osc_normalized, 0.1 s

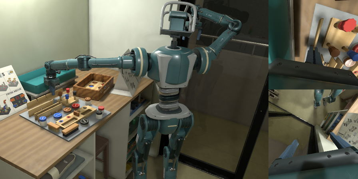R 319 -267 472, 0 0 -100, 0 100 0, 110. L 305 746 74, -1 0 -100, -73 -69 1, 4. Base. Camera -1299 623 869, 87 -26 -43, -25 -97 7

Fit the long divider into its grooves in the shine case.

[0.000, 0.000, 0.000, 0.000, 0.000, 0.000, -1.00, 0.050, -0.077, 0.092, 0.001, -0.002, 0.027, 1.00, 0.000, 0.000, 0.000]
